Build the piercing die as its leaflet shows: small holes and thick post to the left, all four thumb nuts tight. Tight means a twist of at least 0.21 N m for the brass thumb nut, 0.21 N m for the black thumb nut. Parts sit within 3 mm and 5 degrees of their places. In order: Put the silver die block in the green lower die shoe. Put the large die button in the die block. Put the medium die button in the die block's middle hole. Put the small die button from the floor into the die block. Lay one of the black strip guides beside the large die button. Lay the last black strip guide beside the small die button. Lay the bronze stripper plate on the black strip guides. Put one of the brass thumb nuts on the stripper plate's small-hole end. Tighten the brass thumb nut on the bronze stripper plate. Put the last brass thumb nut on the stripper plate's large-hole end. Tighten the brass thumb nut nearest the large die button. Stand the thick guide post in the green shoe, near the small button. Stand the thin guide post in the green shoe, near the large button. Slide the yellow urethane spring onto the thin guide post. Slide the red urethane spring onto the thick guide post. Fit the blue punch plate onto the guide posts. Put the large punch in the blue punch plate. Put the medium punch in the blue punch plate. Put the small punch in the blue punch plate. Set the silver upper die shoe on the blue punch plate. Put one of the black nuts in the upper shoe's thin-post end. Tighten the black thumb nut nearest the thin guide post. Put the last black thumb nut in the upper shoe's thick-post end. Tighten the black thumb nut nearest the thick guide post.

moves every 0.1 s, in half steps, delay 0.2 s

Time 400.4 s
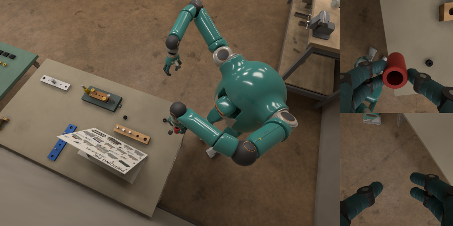C567 R504733421500600500416500445038t500472646i512527647m488527647e539676488 L511730324500600500414500551025t500521645i512479647m488479646e569668278

B485476532
B487479528
B489482523
B492486518
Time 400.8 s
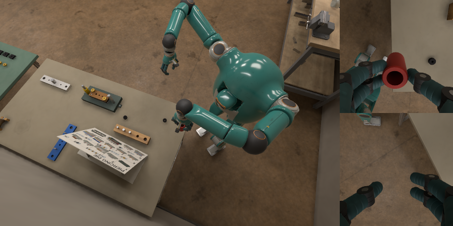C567 R500733423500600500423500437038t500472646i512527647m488527647e527676493 L517730327500600500409500542025t500521645i512479647m488479646e580668288

B494490513
B496494508
hold
hold
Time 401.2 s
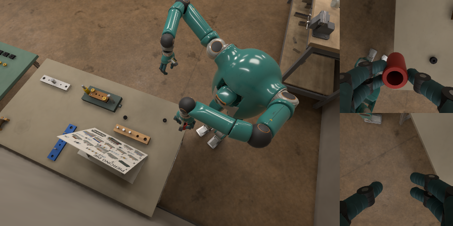C567 R498733424500600500426500433038t500472646i512527647m488527647e520676495 L520730329500600500407500537025t500521645i512479647m488479646e586668294

B500499501
B500496502
B500495503
B499494504
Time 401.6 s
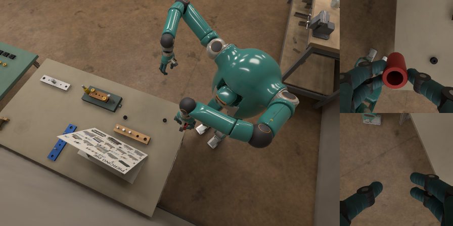C567 R498733424500600500426500433038t500472646i512527647m488527647e520676496 L520730329500600501407500537025t500521645i512479647m488479646e586668294

B499493505
B499491505
B499490506
B499489507
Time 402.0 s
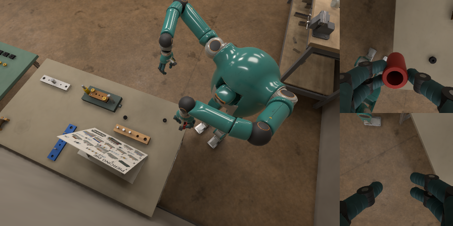C567 R496733425500600500427500432038t500472646i512527647m488527647e517676497 L520730330500600500407500536025t500521645i512479647m488479646e586668296

B498488508
B498487509
B498485510
B498484510
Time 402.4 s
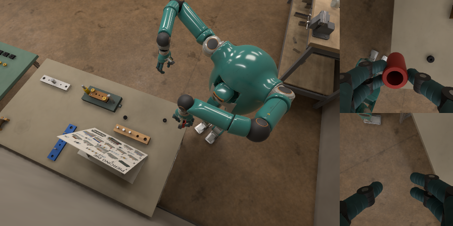C567 R493733427500600500429500430038t500472646i512527647m488527647e513676499 L518730333500600500406500534025t500521645i512479647m488479646e586668300

B498483511
B498482512
B498480512
B498479513
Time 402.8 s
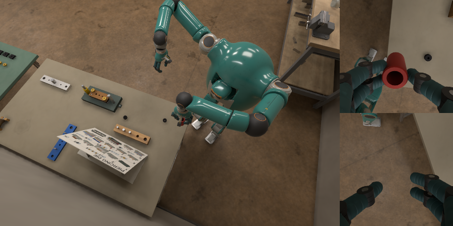C567 R489733429500600500431500428038t500472646i512527647m488527647e506676502 L517730336500600500405500531025t500521645i512479647m488479646e585668305

B498478514
B498478515
B498477515
B497475516
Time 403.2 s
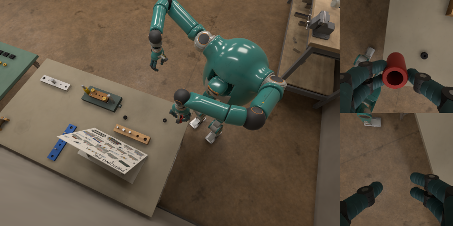C567 R483733431500600500434500425038t500472646i512527647m488527647e497676505 L515730340500600500404500527025t500521645i512479647m488479646e584668312

B497474517
B497473517
B497472518
B497471519
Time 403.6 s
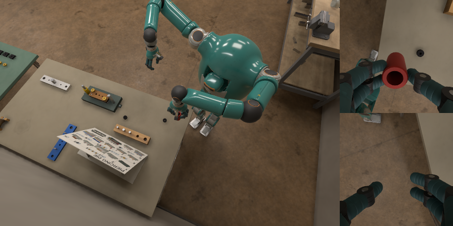C567 R474733435500600500438500422038t500472646i512527647m488527647e486676508 L511730345500600500402500522025t500521645i512479647m488479646e582668320

B497471519
B497470519
B497468520
B497467521
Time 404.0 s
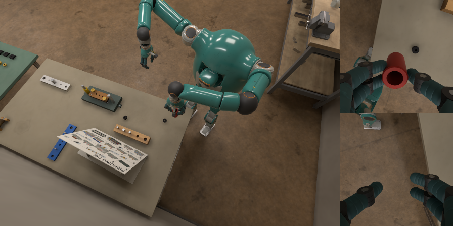C567 R465733437500600500442500418038t500472646i512527647m488527647e473676512 L508730350500600500401500516025t500521645i512479647m488479646e580668329

B496467522
B496467522
B497466522
B497465523
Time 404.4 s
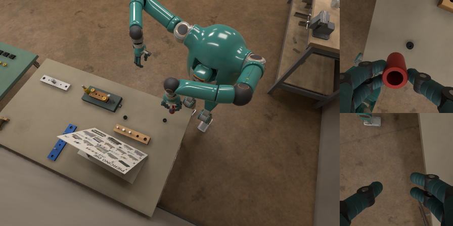C567 R455733440500600500448500415038t500472646i512527647m488527647e458676515 L503730355500600500400500510025t500521645i512479647m488479646e577668339

B496464523
B496463524
B496463524
B496462524
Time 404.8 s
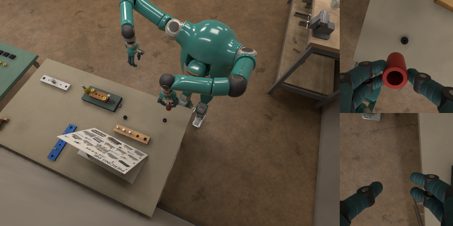C567 R444733442500600500454500411038t500472646i512527647m488527647e442676517 L498730361500600500400500503025t500521645i512479647m488479646e572668350

B496462524
B497461525
B497461525
B496461526
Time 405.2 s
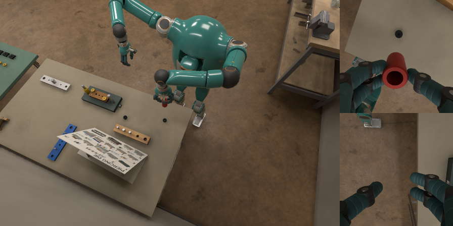C567 R434733443500600500460500408038t500472646i512527647m488527647e424676518 L493730366500600500400500496025t500521645i512479647m488479646e567668361

B496460526
B496460526
B496459526
B496459526
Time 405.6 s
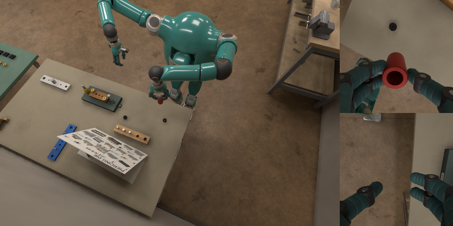C567 R419733444500600500468500405038t500472646i512527647m488527647e406676517 L485730372500600500401500487025t500521645i512479647m488479646e560668372

B496459526
B496460526
B496459527
B496459527
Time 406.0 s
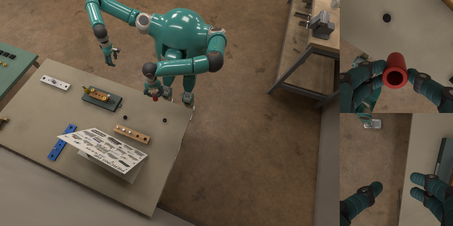C567 R406733443500600500476500403038t500472646i512527647m488527647e387676515 L477730377500600500402500479025t500521645i512479647m488479646e552668383

B496459526
B496459526
B496459526
B496459526
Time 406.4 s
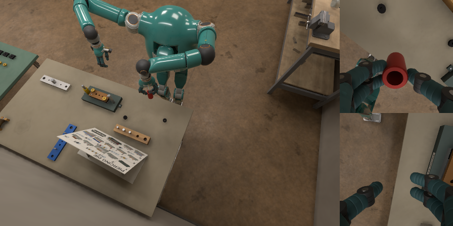C567 R393733442500600500484500401038t500472646i512527647m488527647e368676512 L469730381500600500404500471025t500521645i512479647m488479646e544668394

B496459527
B496460527
B496460526
B496460526
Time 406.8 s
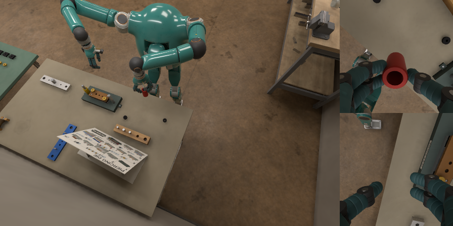C567 R382733439500600500491500400038t500472646i512527647m488527647e349676507 L462730384500600500407500464025t500521645i512479647m488479646e534668403

B496460525
B496461525
B496461525
B497461525
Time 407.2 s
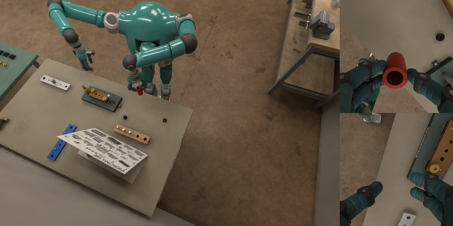C567 R369733436500600500499500400038t500472646i512527647m488527647e332676500 L454730387500600500410500457025t500521645i512479647m488479646e524668412

B497462525
L500500498 B496462525
B496463524
B496464523
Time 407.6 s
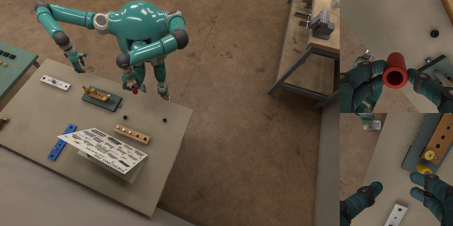C567 R356733430500600500508500400038t500472646i512527647m488527647e315676493 L445730390500600500414500449025t500521645i512479647m488479646e514668420

Lt500491498 B496464523
B497465523
B497466522
B496466522
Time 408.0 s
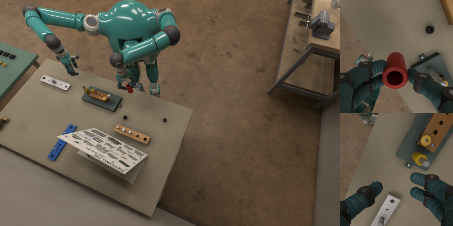C567 R346733426500600500515500401038t500472646i512527647m488527647e300676485 L437730391500600500418500443025t500522646i512479646m488479646e504668426

B496467521
B497467521
B497468520
B497469520
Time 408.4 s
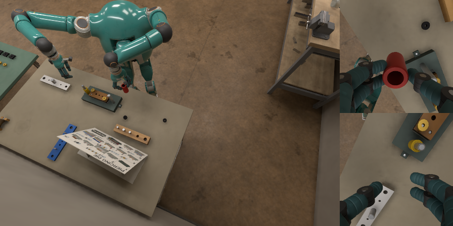C567 R336733420500600500521500402038t500472646i512527647m488527647e287676476 L430730392500600500422500438025t500522646i512479646m488479646e494668432

B497470519
B497471519
B497473518
B497474517
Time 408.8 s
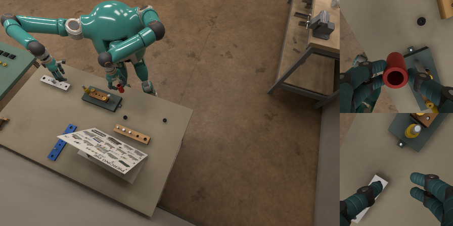C567 R329733415500600500527500404038t500472646i512527647m488527647e275676467 L424730392500600500425500434025t500522646i512479646m488479646e484668436

B497474517
B497475516
B498476515
B498477515
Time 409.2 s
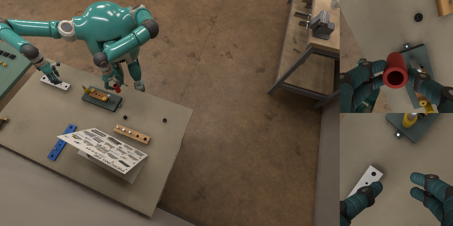C567 R321733410500600500532500405038t500472646i512527647m488527647e265676459 L417730393500600500429500429025t500522646i512479646m488479646e476668439

B498478514
B498480513
B498481513
B498482512
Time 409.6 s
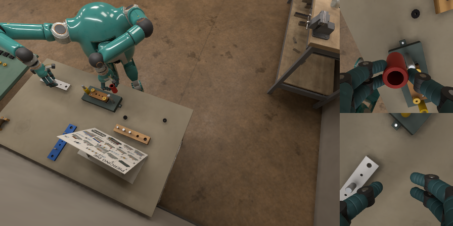C567 R316733406500600500536500407038t500472646i512527647m488527647e257676452 L413730392500600500432500427025t500522646i512479646m488479646e469668441

B498483511
B498484510
B498485510
B498486509
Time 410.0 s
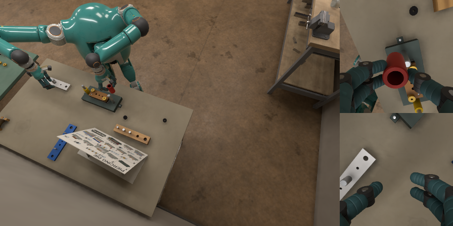C567 R312733401500600500540500408038t500472646i512527647m488527647e251676446 L408730392500600500435500424025t500522646i512479646m488479646e463668443

B498488508
B499489507
B499490506
B499491505
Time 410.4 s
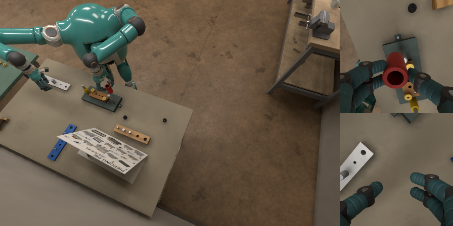C567 R308733399500600500542500409038t500472646i512527647m488527647e247676441 L405730392500600500437500422025t500522646i512479646m488479646e459668444

B499493505
B499494504
B500496503
B500497502
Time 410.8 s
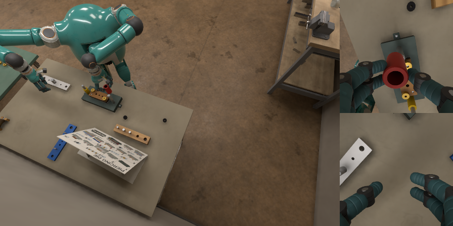C567 R306733397500600500544500410038t500472646i512527647m488527647e244676438 L404730391500600500438500421025t500522646i512479646m488479646e456668445

hold
hold
hold
hold
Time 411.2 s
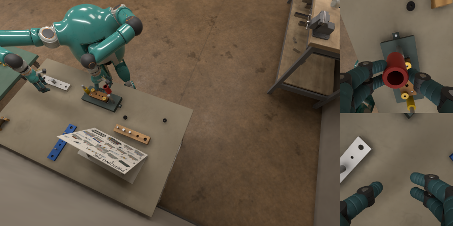C567 R306733396500600500544500410038t500472646i512527647m488527647e243676437 L403730391500600500439500421025t500522646i512479646m488479646e455668445

hold
L493512497501494498500
L484526496503490499500
L481532495503488499500
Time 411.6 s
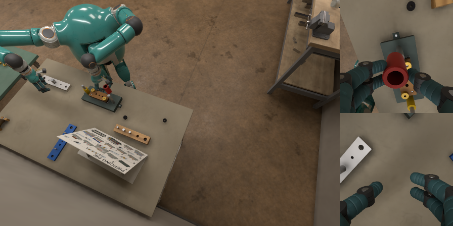C567 R306733396500600500544500410038t500472646i512527647m488527647e243676437 L403730391500600500439500421025t500522646i512479646m488479646e455668445

L483530493501488498500
L488518497501492498500
hold
hold
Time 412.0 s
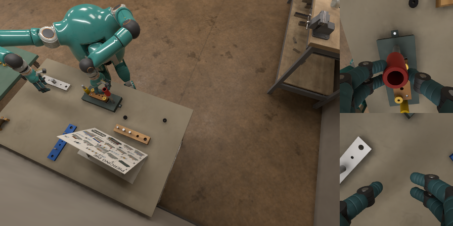C567 R306733396500600500544500410038t500472646i512527647m488527647e243676437 L399737390501600502446502416025t500522646i512479646m488479646e451670442

hold
hold
L500504500
L502506501
L502508501
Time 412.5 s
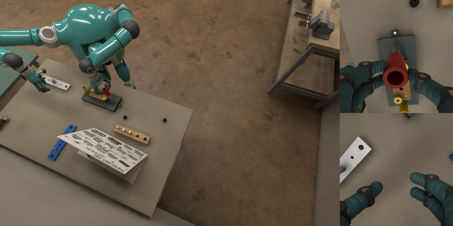C567 R306733396500600500544500410038t500472646i512527647m488527647e243676437 L399737390501600502447502415025t500522646i512479646m488479646e450671442

L503510499
L500512500
L498510499
L498510499
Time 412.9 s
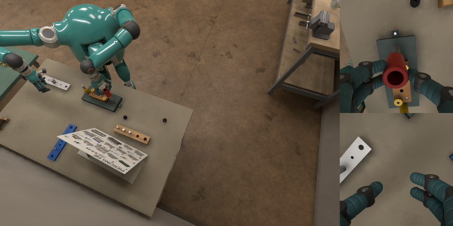C567 R306733396500600500544500410038t500472646i512527647m488527647e243676437 L400739390501600502447502415025t500522646i512479646m488479646e451671442

L500510500
L502510501
L500510500
L500506500t500490496i500508498
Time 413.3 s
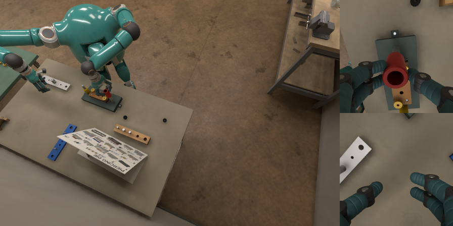C567 R306733396500600500544500410038t500472646i512527647m488527647e243676437 L399742390501600502447502415025t500522646i512479646m488479646e451673441

hold
hold
L500518500
L500538500
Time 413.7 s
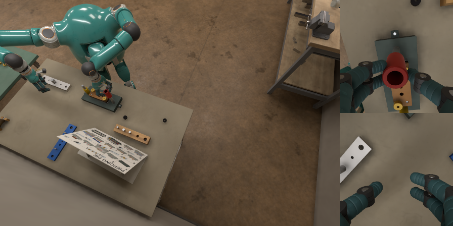C567 R306733396500600500544500410038t500472646i512527647m488527647e243676437 L399743390501600502447502415025t500521646i512479647m488479646e451673441

L500556500
L500564500
L498564499
L500558500
